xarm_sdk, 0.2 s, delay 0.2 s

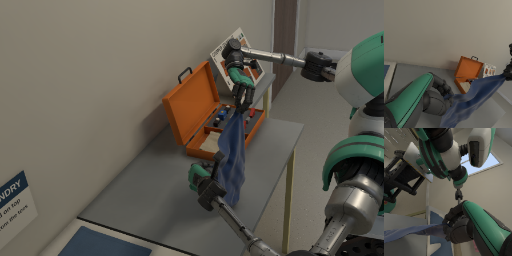R 462 -86 1140, 8 53 -84, -84 50 24, 0, tips 16 43 122, 23 55 124, 6 54 123, -10 43 56, -22 42 51. L 475 123 1034, -11 -89 -44, -99 13 -3, 0, tips 17 -43 122, 23 -56 124, 6 -54 124, -10 -43 56, -22 -42 51. Base. Camera 30 1117 1838, 39 -76 -51, -91 -42 -6
right.set_servo_cartesian([461.8, -85.8, 1140.5, 164.4, 28.8, -128.4])
right.set_gripper_position(0)
right.move_thumb(15.6, 43.4, 121.8)
right.move_index(23.1, 54.8, 124.1)
right.move_middle(5.6, 54.1, 123.1)
right.move_ring(-10.0, 43.4, 55.8)
right.move_little(-21.7, 41.5, 50.9)
left.set_servo_cartesian([475.3, 122.8, 1034.2, -175.9, -63.5, -101.4])
left.set_gripper_position(0)
left.move_thumb(16.5, -42.6, 122.1)
left.move_index(23.0, -56.0, 124.4)
left.move_middle(5.8, -53.7, 123.7)
left.move_ring(-10.2, -42.6, 55.7)
left.move_little(-21.9, -41.8, 50.9)
base.move(0.0, 0.0, 0.0)

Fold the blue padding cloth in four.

right.set_servo_cartesian([469.5, -91.3, 1125.6, 164.2, 30.8, -128.8])
right.move_thumb(16.7, 50.6, 119.0)
right.move_index(22.1, 50.1, 122.3)
right.move_middle(5.5, 51.2, 121.7)
right.move_ring(-10.1, 43.7, 55.5)
right.move_little(-21.3, 41.5, 50.9)
left.set_servo_cartesian([478.2, 132.9, 1059.0, -174.7, -50.7, -101.1])
left.move_thumb(16.7, -51.2, 118.7)
left.move_index(22.2, -51.3, 122.7)
left.move_middle(5.3, -50.0, 122.1)
left.move_ring(-10.3, -42.9, 55.4)
left.move_little(-21.4, -41.8, 50.9)
base.move(0.2, 0.0, 0.0)
